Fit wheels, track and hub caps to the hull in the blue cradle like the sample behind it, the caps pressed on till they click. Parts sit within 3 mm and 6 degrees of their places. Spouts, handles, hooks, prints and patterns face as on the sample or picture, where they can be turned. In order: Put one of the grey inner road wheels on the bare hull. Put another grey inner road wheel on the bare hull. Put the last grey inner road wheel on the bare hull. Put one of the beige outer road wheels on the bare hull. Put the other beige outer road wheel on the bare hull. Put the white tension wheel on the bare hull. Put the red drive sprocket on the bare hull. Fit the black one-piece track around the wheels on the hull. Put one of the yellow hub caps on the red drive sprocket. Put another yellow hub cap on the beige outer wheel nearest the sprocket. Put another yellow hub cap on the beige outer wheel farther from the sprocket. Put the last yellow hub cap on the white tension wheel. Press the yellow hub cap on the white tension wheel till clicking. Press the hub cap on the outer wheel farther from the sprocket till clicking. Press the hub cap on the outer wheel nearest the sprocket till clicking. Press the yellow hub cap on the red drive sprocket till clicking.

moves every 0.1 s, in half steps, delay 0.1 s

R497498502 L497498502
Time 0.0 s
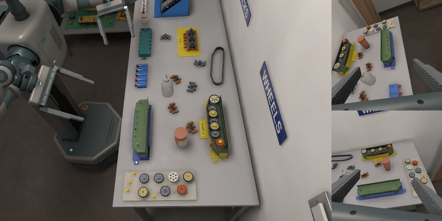C557 R422674372578562501481526405128e318680323 L436697475519566427403522494128e436706589

R500504500
R503516493500502500500
R512538482499504503500
R522564468501508504500
R533588456502510506500
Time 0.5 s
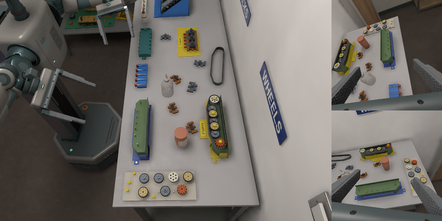C557 R424679369577563500479526406128e322687322 L435697475519566427403522494128e437705589

R539604447502514506500
R543612442500516510500
R545616441500518514460e518568509
R545616441500520517460e503536505
R546614443500520517460
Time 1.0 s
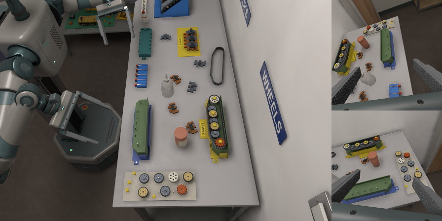C557 R432700359573568494469525408113e330706324 L436697475519566427403522494128e437705589

R550614442500522517460
R553614443498522518466 L499498503
R555612441496522519500e547526509
R556612443497522521500e570552518
R560610445497522524500e590570526
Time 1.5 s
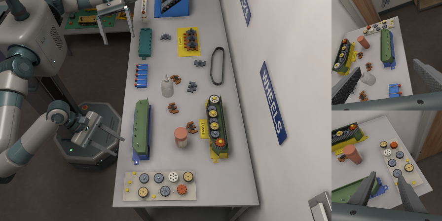C557 R443724346561577484453519414054e333709324 L436697475519566427403522494128e437705589

R562608446495522525500e600572534
R565606446495524528500
R565604449495526528500
R559600458495524528500
R545592467495518521500
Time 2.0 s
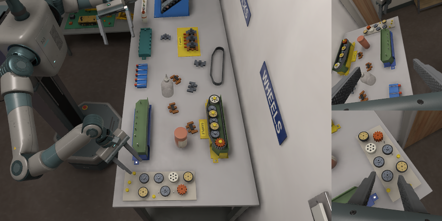C557 R456747335542587474437507423054e352723331 L436697475519566427403522494128e436705589

R530576480496512515500
R514558488
R504536495
R499518498
R498506501
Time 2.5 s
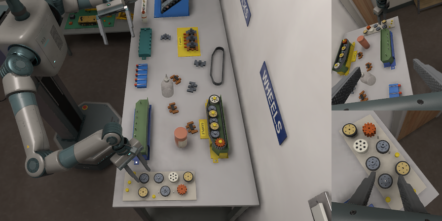C557 R462761331532590469431500427054e361729336 L436697475519566427403522494128e437705589

hold
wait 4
R497494502
R495494503
hold
hold
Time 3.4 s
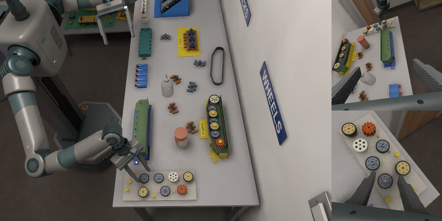C557 R461761331532590469431500427054e361729336 L436697475519566427403522494128e436705589

hold
R501508502
R503520501499500498500
R501534502
R499542503
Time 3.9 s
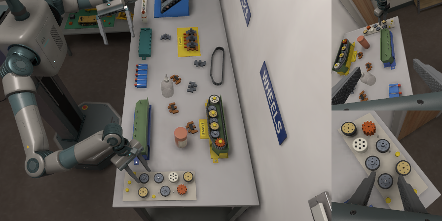C557 R462764331533589469431500427054e360730336 L436697475519566427403522494128e436705589

R499546503
R498546501
R498536501
R497524502
hold
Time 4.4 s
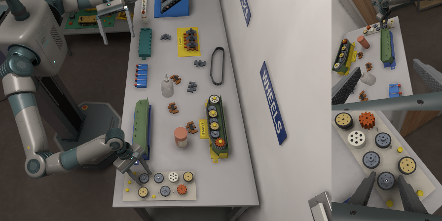C557 R462773331533589469431500427054e358733337 L436697475519566427403522494128e436705589

hold
hold
R498498501500500500460
R498498501500500500460
R498496501500500500460
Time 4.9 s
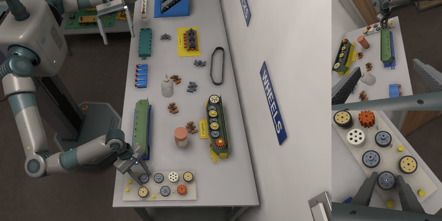C557 R462773331533589469431500427045e358733337 L436697475519566427403522494128e436705589

R499496503500500500490
R499496503500500500490
R498498504500500500490
hold
hold
R498496501
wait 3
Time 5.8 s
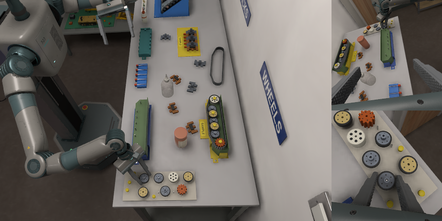C557 R462773331533589469431500427045e358733337 L436697475519566427403522494128e436705589

R497490502
R497482502
R497470502
R498456504
R497434514
R495414525
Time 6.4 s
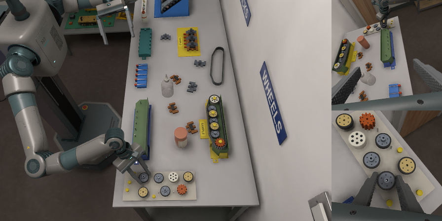C557 R462770331533589469431500427045e359732337 L436697475519566427403522494128e436705589

R492398546e532464498
R489392566e534440489
R484402588500498500500e532428486
R480420606e533426488
R476446622e534434494
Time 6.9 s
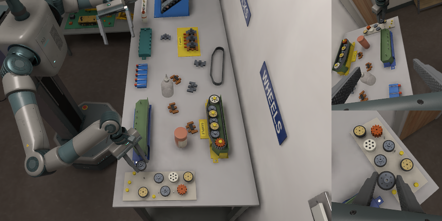C557 R461751341533589469431500427045e364723335 L436697475519566427403522494128e436705589

R475466630501498502500e542440501
R475484635e550446510
R475496638e552452513
R476502639503498501500e559452520
R475504638e567448527
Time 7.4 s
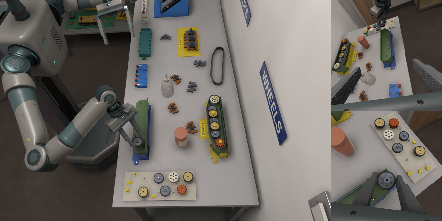C557 R456744369534589469432500427045e374708336 L436697475519566427403522494128e437705589

R476506632e570450532
R477508619501498502500e570454535
R483514589e553470529
R488518557e536480521
R492516527
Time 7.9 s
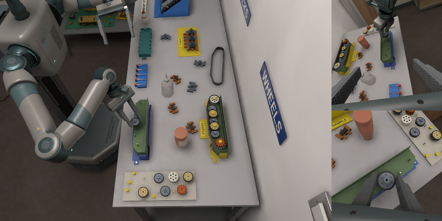C557 R452746391534589469433500426045e385701341 L436697475519566427403522494128e436705589

hold
hold
hold
hold
hold
hold
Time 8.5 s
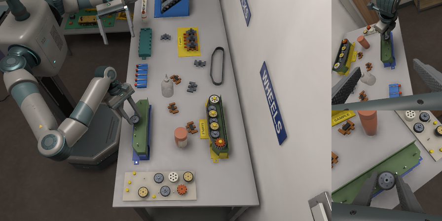C557 R451748395534589470433500426045e387700342 L436697475519566427403522494128e437705589

R500498500
hold
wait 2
R498510501
R498520501
R498524501
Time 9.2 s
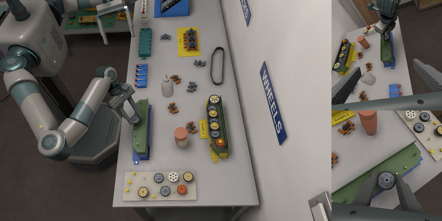C557 R452749394533589470433500426045e387700342 L436697475519566427403522494128e437705589

R498520501
R497516502
R497512502
hold
R498502501
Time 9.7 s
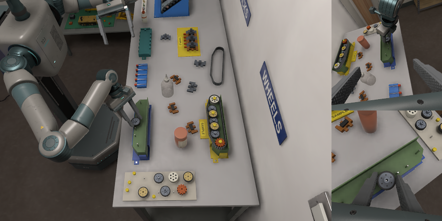C557 R452753394533589470433500426045e386702342 L436697475519566427403522494128e437705589

hold
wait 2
R498510501
R498520501
R498522501
R497516502
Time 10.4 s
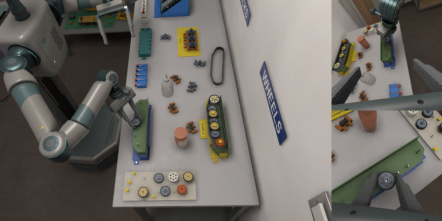C557 R452755394534589470433500426045e386703342 L436697475519566427403522494128e437705589

R497508502
R498504501500498500510
R498500501500498500509
hold
hold
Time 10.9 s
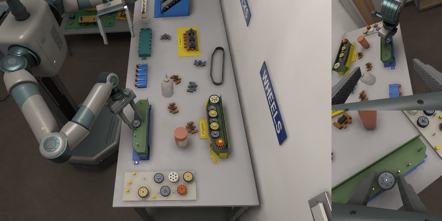C557 R452757394534589470433500425054e386705342 L436697475519566427403522494128e437705589

hold
hold
R499488503
R498476501
R499458503
R499444498
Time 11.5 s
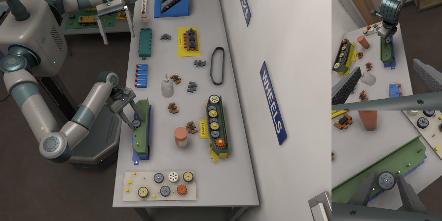C557 R452754394534589470434500425054e386703342 L436697475519566427403522494128e437705589

R507440478500502500500
R519446449
R533460417499504498500e467470476
R545476392499506498500
R550488377499506498500
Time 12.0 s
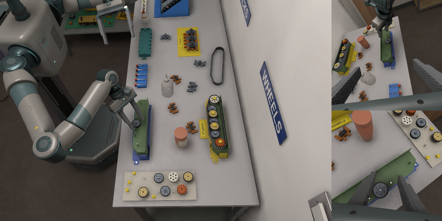C557 R455745386533589470433500426054e384699340 L436697476519566427403522494128e437705589

R551492372499506498500
R553498370499506498500
R553504370
R552518373499506498500
R550532377
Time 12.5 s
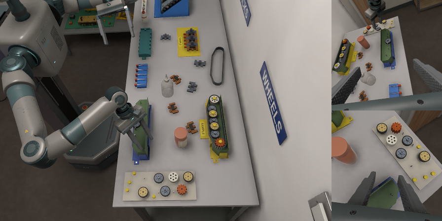C557 R467745359532589468430500429054e375697334 L436697475519566427403522494128e437705588

R548552385498506497500e494514499
R544568393496506498500
R538580407496506498500
R531584421
R522572447
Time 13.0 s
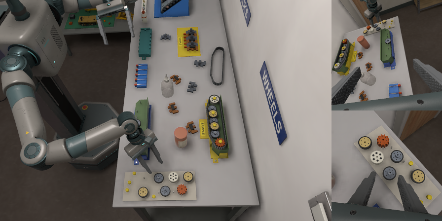C557 R476758337531589467427500432054e373700334 L436697475519566427403522494128e437705589

R511554471499502498500
R503532491
hold
R498502501499500498500
hold
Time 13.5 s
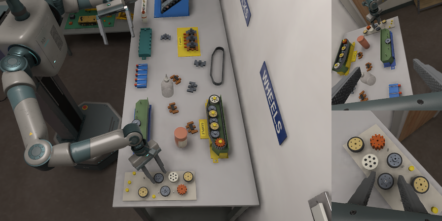C557 R478767331531589466426500433054e374704335 L436697475519566427403522494128e437705589

hold
hold
R499510503
R499522503
R499528503
R499528503
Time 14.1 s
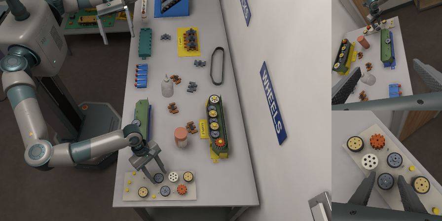C557 R479768331531589466426500433054e374705335 L436697475519566427403522494128e437705589

R497520502
R497514502
hold
hold
hold
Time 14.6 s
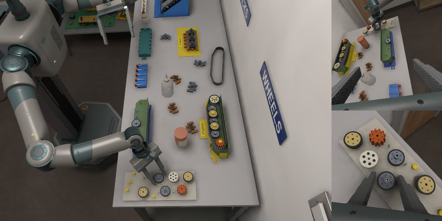C557 R479773331531589466426500433054e374707335 L436697475519566427403522494128e437705589

R499498503500500500460
R499498503500500500460
R498496501500500500460
R498496501500500500490
R498496501500500500490
R497496502499500498490
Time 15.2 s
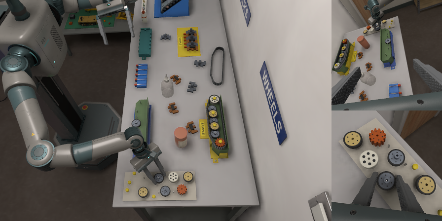C557 R479773331531589466426500433045e374707335 L436697475519566427403522494128e437705589

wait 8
R499496503
hold
hold
R499490503
R497482502
